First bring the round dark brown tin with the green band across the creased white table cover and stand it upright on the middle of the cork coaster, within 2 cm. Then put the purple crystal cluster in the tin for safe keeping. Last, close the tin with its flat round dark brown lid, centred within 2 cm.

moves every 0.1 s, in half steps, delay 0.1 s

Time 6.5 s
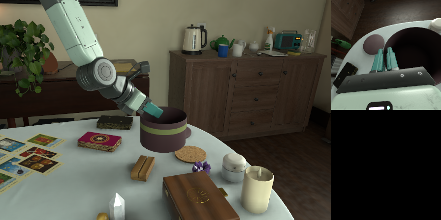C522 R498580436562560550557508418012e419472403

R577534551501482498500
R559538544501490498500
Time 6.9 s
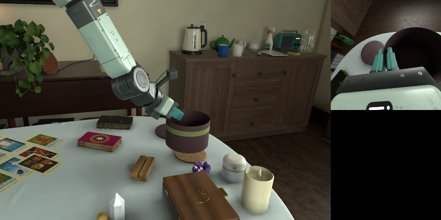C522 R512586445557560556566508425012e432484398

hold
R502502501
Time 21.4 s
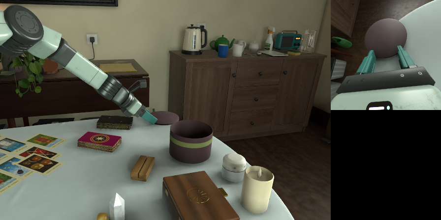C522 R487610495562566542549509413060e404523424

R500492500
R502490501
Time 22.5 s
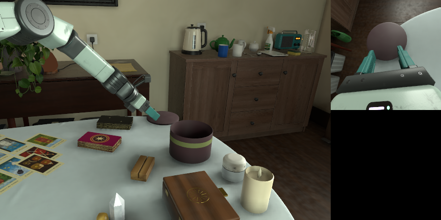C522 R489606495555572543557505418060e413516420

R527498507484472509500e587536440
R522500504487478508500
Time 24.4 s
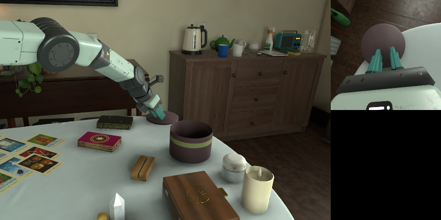C522 R495609496542579544573500431025e432527408

R481512487
R485512488
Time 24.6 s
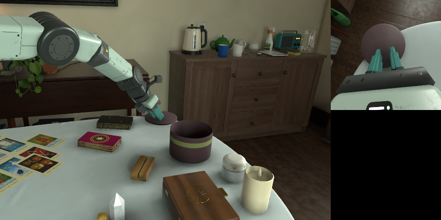C522 R494609495542579545573500431025e432523408

R489512490
hold
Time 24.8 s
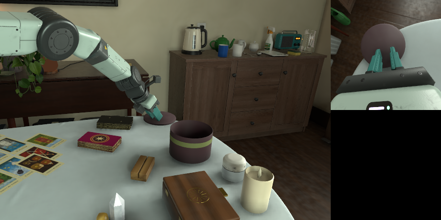C522 R493609495542579545573500431025e432521408

hold
hold
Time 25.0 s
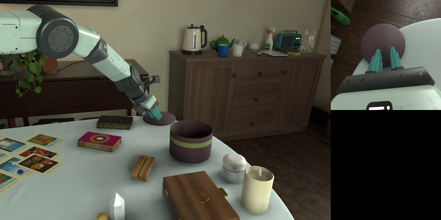C522 R492609494542579545573500431025e432520408

R480512495
R465512498
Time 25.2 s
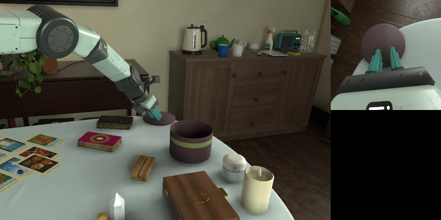C522 R492609494542579545573500431025e432520408

R456512499
R458510500
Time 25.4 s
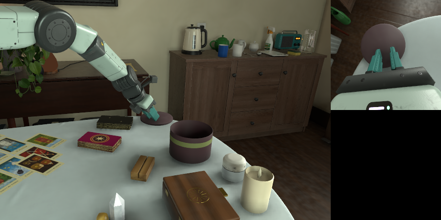C522 R489609494542579545573500431025e430518410

R458510500
R457510502
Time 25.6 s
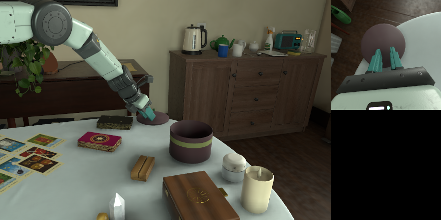C522 R485609494542579545573500431025e427515412

R457510502
R461510501
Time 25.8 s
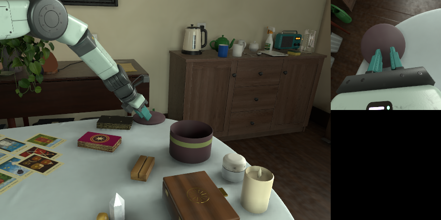C522 R481609495542579544573500431025e424512414

R473510499
hold
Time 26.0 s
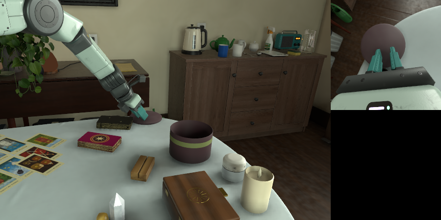C522 R478609495542579544573500431025e421511416

hold
hold
R492510504
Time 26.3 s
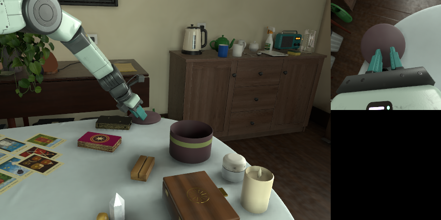C522 R477609495542579544573500431025e420510416

R488506509
R488484511496498499500
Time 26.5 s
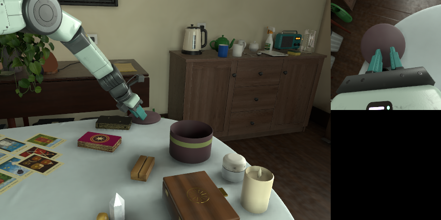C522 R477609496542579544573500431024e420510416

R490462509494494494500
R489458513491488482500
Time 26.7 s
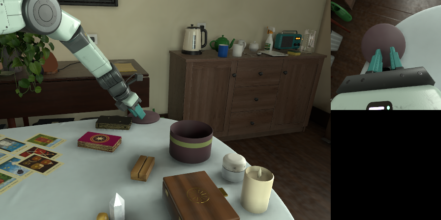C522 R476607497543579543573498432024e420510416

R485480512486484474500
R479492518483482471500
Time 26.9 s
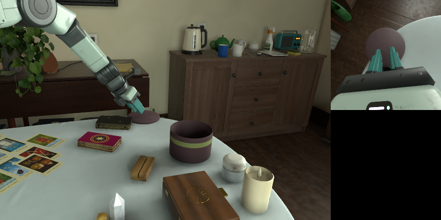C522 R474603498547577543577487437024e413506419

R481496519482482468500
R481498519482482468500
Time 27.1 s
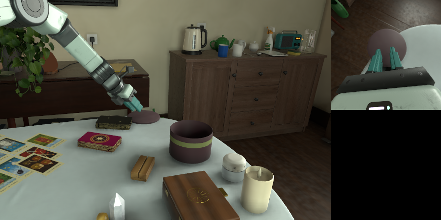C522 R472603500553574541579475443024e407508422

R481498519484482469500
R481498519484482469500
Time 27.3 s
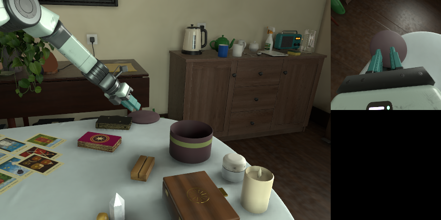C522 R471603502557572540579466449024e404509424

R481498519484480469500
R481498519482482468500
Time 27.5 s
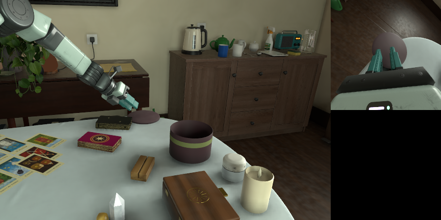C522 R468602504562567540578455456024e398512426

R481496519482482468500
R480500520484482469500
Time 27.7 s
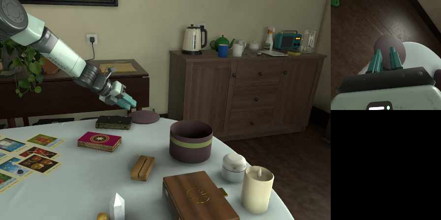C522 R466602506568561540573440467024e391517428

R481506519485482471500
R485522514487486476500
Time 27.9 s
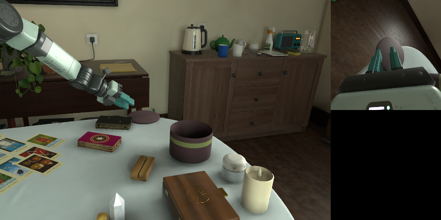C522 R464602507571558541570434473024e389518428

R490532509491490484500
R497526503
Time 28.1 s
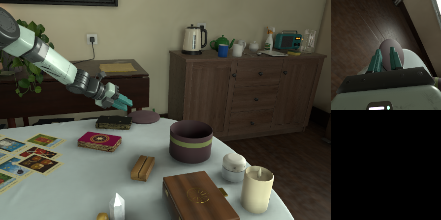C522 R463605509573554542565427480024e386523429

hold
R500500500
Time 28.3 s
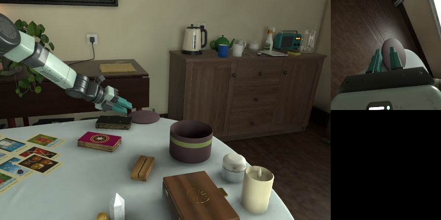C522 R463607509573553542564426481024e386527428

hold
R502502501500500500518
R510510501502502501500
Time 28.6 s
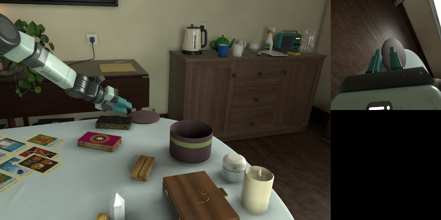C522 R463607509573553543564426481024e386527428

R518520502502504501500
R521522505502504501500
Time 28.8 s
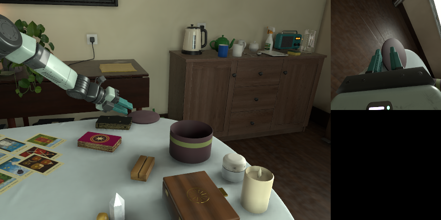C522 R464609509574553542564426480039e388530428

R520520509
R519518511
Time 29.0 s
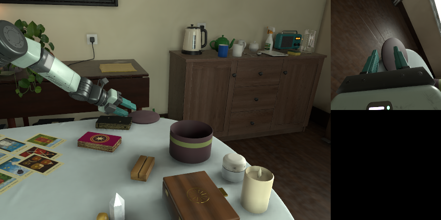C522 R466611510574553541564426479042e392534426

R520514509
R513508507
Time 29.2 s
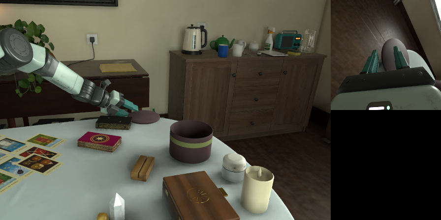C522 R468612511574553541564426479042e394536426

hold
hold
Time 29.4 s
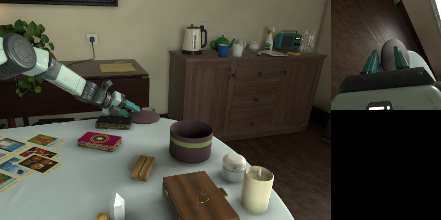C522 R469613512574553541564426479042e397539424

hold
R500500500500500500460
R500500500500500500460
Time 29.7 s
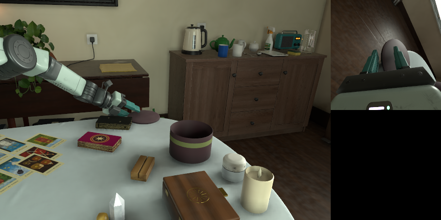C522 R469613512574553541564426479042e397539424

R500500500500500500460
R498502499500500500470
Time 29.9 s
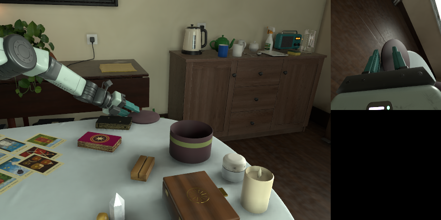C522 R469612512574552541564426479029e396539424

hold
hold
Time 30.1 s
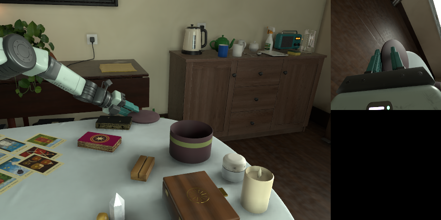C522 R469612512575551541563425479027e396539424

hold
hold
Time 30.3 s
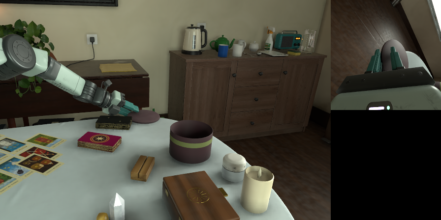C522 R469612512576551541562425479027e396539424

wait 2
R499504497
R499498497
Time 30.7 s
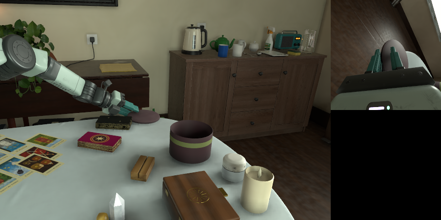C522 R469612512576551541562425479027e396539424

R501488498
R503480499
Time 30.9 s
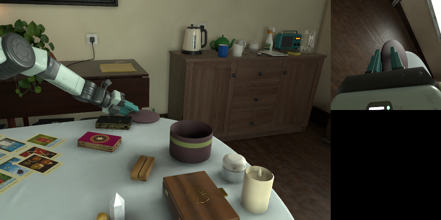C522 R469611512576551541562425479025e395537425

R505472498
R506466494
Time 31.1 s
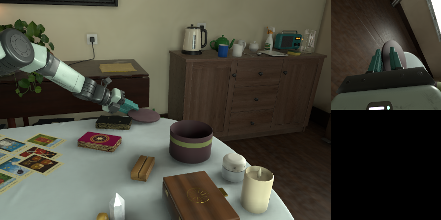C522 R469609512575551541562425479023e395535425

R511460493498500499500
R513458494496500492500
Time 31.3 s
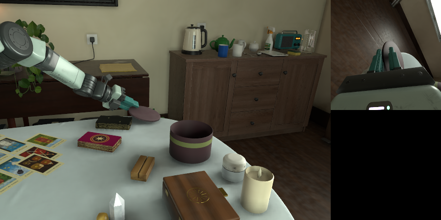C522 R470604511575551541563425479017e393529427

R517456493496502488500
R518460491495502485500
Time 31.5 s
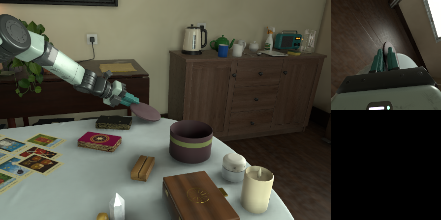C522 R471600511577549541560422480013e393527427

R515460493494500481500
R513458494493500478500
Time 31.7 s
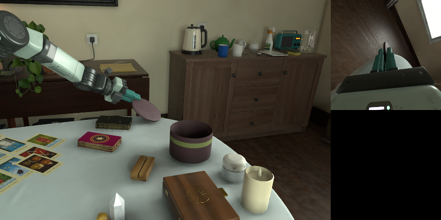C522 R473596510580545540555419481009e392526427

R512456496493500478500
R507464498493500483500
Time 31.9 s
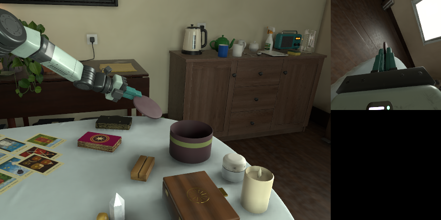C522 R475590510584539538547413484008e389524428

R505478498496502488500
hold
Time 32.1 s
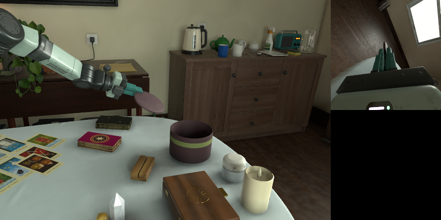C522 R475588509585536538543411486008e389524428

hold
hold
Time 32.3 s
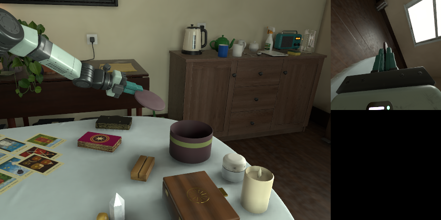C522 R476587509587534537541410486008e389524428

hold
R511488476496502492500
R521474452493504485500
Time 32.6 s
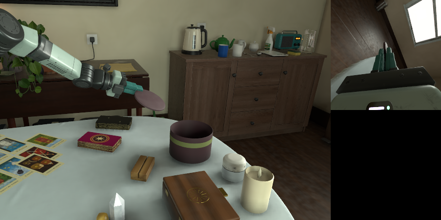C522 R476587509587533537541410486008e388524428

R533460431491504478500
R538460422492506476500
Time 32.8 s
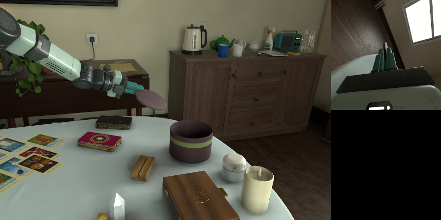C522 R479583503589529535535407488008e383521429

R543468414492508476500
R543478415491508478500
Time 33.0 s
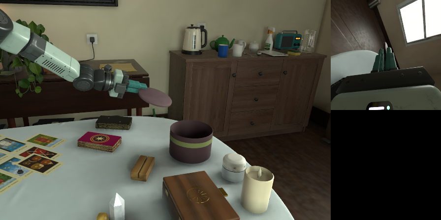C522 R482580497591524533528405490008e381521429

R544488412492506480500
R545496414493506483500e479542499
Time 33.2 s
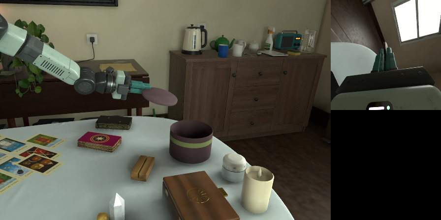C522 R487577486594516530519402493008e376523429

R545502414493506483500e489548496
R548504413493506483500
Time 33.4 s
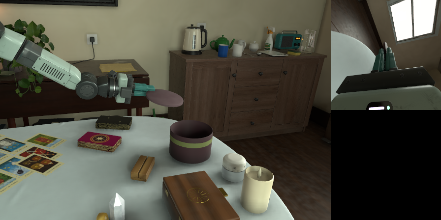C522 R491577479595512528515401494008e375526429

R545504414495504483500
R545506414495504485500
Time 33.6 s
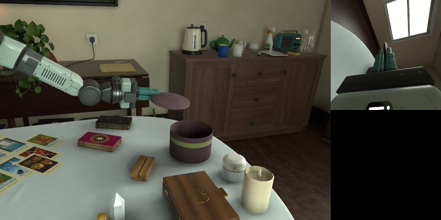C522 R496578471596507526508400496008e375531429

R541516415496504488500
R535524419496504492500
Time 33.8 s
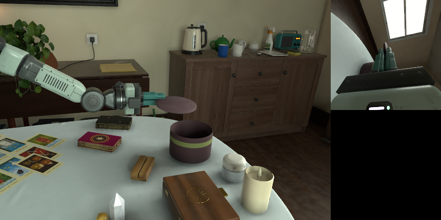C522 R500578462597503525503400498008e376535428

R526530433498502495500
R517526451
